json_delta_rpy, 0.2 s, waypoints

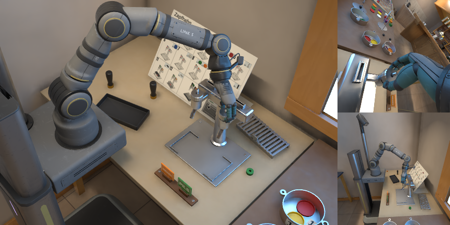R 400 -319 258, 1 0 -100, -51 -86 0, 35, tips 12 11 104, 20 58 106, 5 59 106. Base. Camera -340 -810 1198, 48 48 -73, 72 -70 1

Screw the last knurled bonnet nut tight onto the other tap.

{"arm": {"position": {"x": -1.1, "y": 2.1, "z": -0.1}, "rotation": {"roll": 0.0, "pitch": 0.4, "yaw": -33.5}, "grip": 0.25, "thumb": {"thumb_x": 2.8, "thumb_y": 8.6, "thumb_z": -0.7}, "index": {"index_x": -0.1, "index_y": -3.5, "index_z": -1.3}, "middle": {"middle_x": 0.0, "middle_y": -3.2, "middle_z": -1.1}}, "base": {"forward": -0.1, "left": 0.0, "turn_left": 0.0}}
